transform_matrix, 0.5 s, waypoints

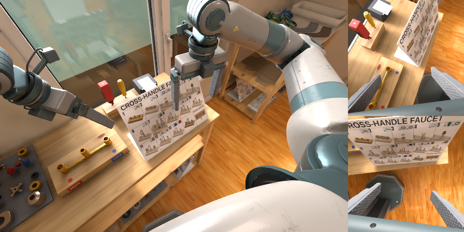R 431 -256 350, 0 0 -100, 0 -100 0, 128. L 500 69 343, 17 -32 -93, -71 -70 11, 128. Base. Head -25 52. Camera 123 -34 745, 55 -26 -79, -43 -90 0
right matrix: 1.000 0.000 -0.002 0.431 0.000 -1.000 0.003 -0.256 -0.002 -0.003 -1.000 0.350; gripper: 0.128
left matrix: 0.684 -0.708 0.174 0.500 -0.640 -0.697 -0.323 0.069 0.350 0.110 -0.930 0.343; gripper: 0.128
base: 0.000 0.000 0.000
head: -0.443 0.913

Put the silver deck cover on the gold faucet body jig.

right matrix: 1.000 0.000 -0.002 0.431 0.000 -1.000 0.001 -0.255 -0.002 -0.001 -1.000 0.350
left matrix: -0.043 -0.957 0.287 0.525 -0.776 -0.148 -0.613 0.081 0.629 -0.249 -0.736 0.355
base: 0.000 0.000 -0.001
